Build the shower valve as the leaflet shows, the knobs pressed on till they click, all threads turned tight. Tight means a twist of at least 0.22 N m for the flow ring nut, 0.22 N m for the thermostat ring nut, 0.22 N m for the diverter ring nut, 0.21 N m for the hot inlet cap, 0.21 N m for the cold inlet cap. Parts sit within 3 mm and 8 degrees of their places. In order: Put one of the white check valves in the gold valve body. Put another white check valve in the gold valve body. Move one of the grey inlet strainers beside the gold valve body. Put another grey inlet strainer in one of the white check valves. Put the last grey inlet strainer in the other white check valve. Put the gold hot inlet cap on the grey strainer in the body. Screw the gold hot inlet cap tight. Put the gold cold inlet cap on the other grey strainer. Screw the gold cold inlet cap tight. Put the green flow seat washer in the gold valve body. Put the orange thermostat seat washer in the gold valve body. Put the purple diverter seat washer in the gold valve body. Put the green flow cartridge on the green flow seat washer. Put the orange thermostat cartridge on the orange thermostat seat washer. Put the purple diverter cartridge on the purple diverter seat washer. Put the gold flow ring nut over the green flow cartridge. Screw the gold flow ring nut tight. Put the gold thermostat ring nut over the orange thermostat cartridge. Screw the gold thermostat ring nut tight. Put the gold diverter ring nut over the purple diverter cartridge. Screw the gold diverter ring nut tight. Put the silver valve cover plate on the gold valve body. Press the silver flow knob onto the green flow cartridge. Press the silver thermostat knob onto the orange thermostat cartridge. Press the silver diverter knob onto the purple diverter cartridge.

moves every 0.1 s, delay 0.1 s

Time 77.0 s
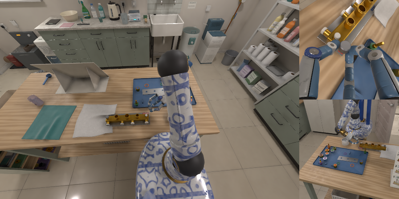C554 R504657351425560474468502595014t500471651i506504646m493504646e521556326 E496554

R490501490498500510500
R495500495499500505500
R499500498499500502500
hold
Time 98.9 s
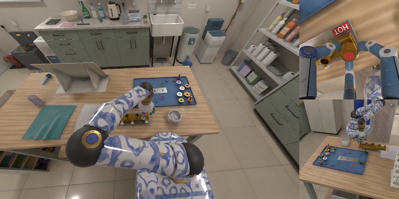C554 R499663341500600500569500427039t500473646i523514646m476514646e466573272 E496554

R500500500500447500500t500499500
R501499500500446500500e515480503
R501499500500446500500
R500500500500447500500
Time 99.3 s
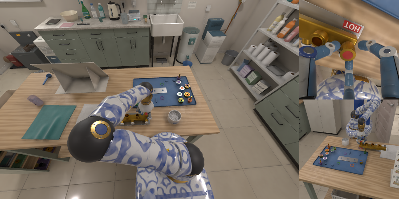C554 R499663341500600500600500502041t500472646i524514647m475514647e472564273 E496554

R500500500500447500500e518480505
R500499500500447500500
R500499500500447500500
R500499500500447500500e521482508
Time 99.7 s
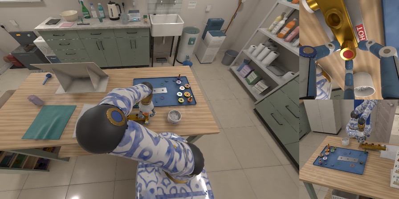C554 R499663341500600500558500581041t500472646i524514647m475514647e484553277 E496554

R500500500500447500500
R500500499500446500500e522485509
R500499500500446500500
R500499500500447500500
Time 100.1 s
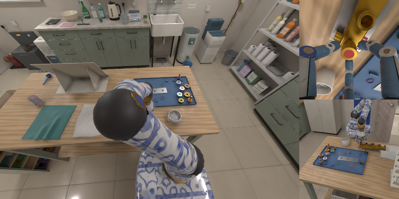C554 R499664341500600500479500598041t500472646i524514647m475514647e493546281 E496554

R500500500500447500500e519491509
R500501500500447500500
R500501500500447500500
R501502500500447500500e514495509
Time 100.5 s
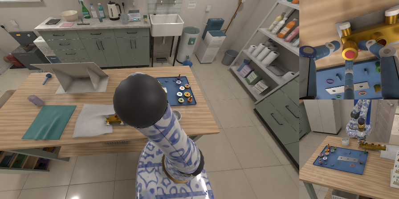C554 R498664341500600500420500559041t500472646i524514647m475514647e500543284 E496554

R500502500500451500500
R499501499500470500500
R500500500500490500500
hold
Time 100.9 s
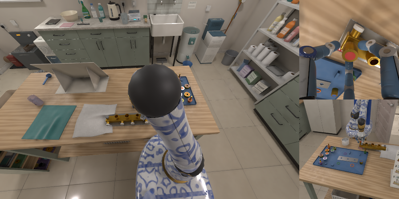C554 R498664341500600500400500495041t500472646i524514647m475514647e505541287 E496554

hold
Rt500502501i497498500m503498500
R501500500500502500500t500504501i495497500m505497500
Rt500505500
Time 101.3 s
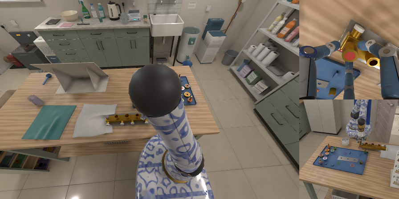C554 R498664341500600500400500495038t500472647i523513647m477513647e505541287 E496554

R500499500500502500500t500502499i498499499m502499499
R500499500500502500500t500508497i489494495m510494496
R500500500500502500500t500515493i480488489m519489490
R500500500500502500500t500521489i472484481m527485482
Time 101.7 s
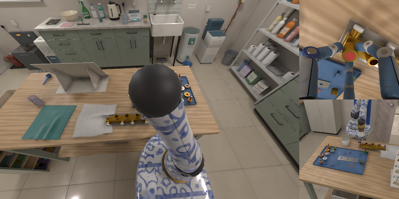C554 R498664341500600500400500499025t500480645i519511646m482510646e505541287 E496554

R501500500500504500500t500518491i473485483m525486484
R501499500500514500500t500513494i478488488m520490489
R501499500500527500500t500513494i477488487m520489488
R501500500500540500500t500515493i475487485m522487486e485505493
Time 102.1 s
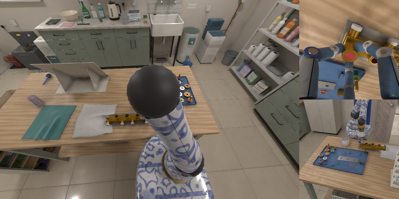C554 R498665341500600500402500521024t500481644i519510646m483510645e504542287 E496554

R501499500500550500500m521487487
R500499500500555500500t500514493i475488485
R501500501500556500500i475489486m520487487e479511490
R501500501500556500500
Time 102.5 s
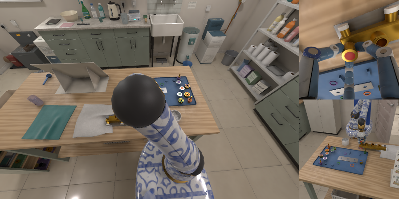C554 R498665341500600500448500586024t500481645i519510646m484510645e495545283 E496554

R500499501500555500500t500514493i476490486m519488488
R501499501500555500500e476515490
R501500501500556500500
R501500501500556500500e475519490
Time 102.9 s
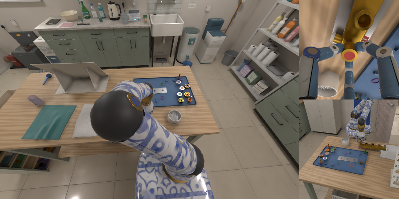C554 R499665341500600500531500595024t500480645i519509645m483509645e485552279 E496554

R501499501500555500500t500516492i475490486m520489487
R501500501500555499500
R501500501500555500500t500518491i474489485m522488486e479521492
R501499501501555500500
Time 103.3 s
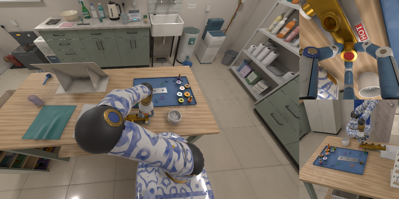C554 R498665341500600499587501548024t500480645i518509645m483509645e478558276 E496554

R501500501501556499500
R501500502500556500500e482523496
R502500502500555500500
R502500501500555500500
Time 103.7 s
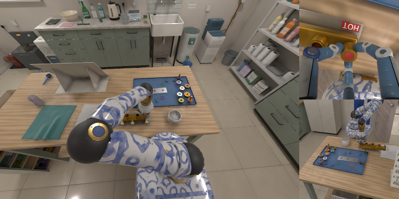C554 R498665341500600500594500466024t500480645i517510645m482508645e470568273 E496554

R502500501500556500500i477489486m524489486e486522497
R502500501500556500500
R501500501500555499500e488522498
R502500501500555500500
